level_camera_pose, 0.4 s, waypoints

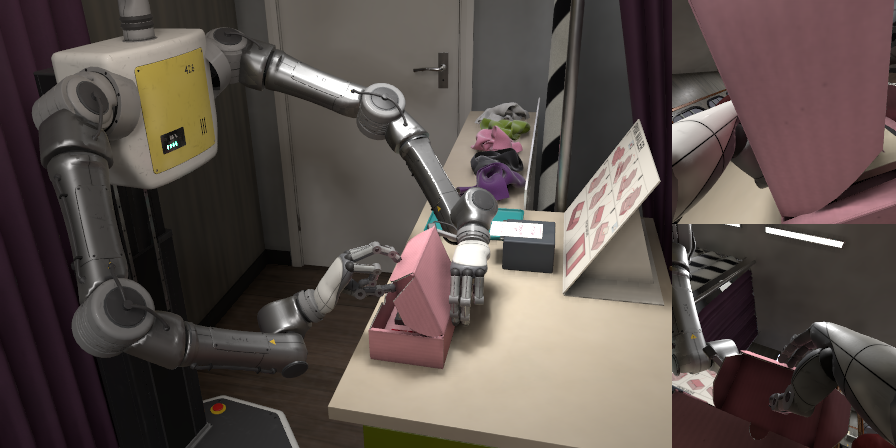R 63 601 1085, 98 14 13, 15 -99 -4, 51, tips 13 18 134, 26 84 135, 6 86 135, -11 43 71. L 193 687 1053, -9 91 -41, 20 42 88, 33, tips 14 -26 134, 25 -75 135, 7 -76 135, -11 -43 71. Base. Camera 1581, -3 41 91, 100 7 0
R516650521598514513515401496051t500500500i500500500m500500500r500500500 L548672513491591459520542588033t500500500i500500500m500500500r500500500 B500500500

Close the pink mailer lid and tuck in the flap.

R509645524596526506526404496064t500495500i500505500m500510499 L548672513491591459521542588037t500502500i501497500
